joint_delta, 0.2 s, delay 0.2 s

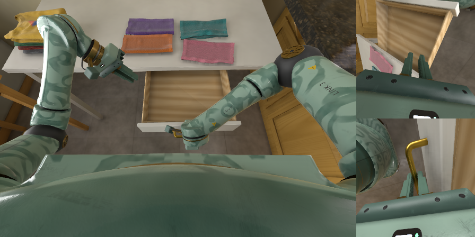R joints 81 10 -129 118 -163 84 11, 288 -50 701, 18 0 -98, 98 3 18, 12. L joints 35 27 -13 108 118 -133 -92, 464 169 886, 0 -58 -82, -3 82 -58, 15. Torso joints 283. Base. Head 0 69. Camera 146 0 1291, 36 0 -93, 0 -100 0

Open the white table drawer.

R492499500516494509514488 L499501500502500500500500 B500500500
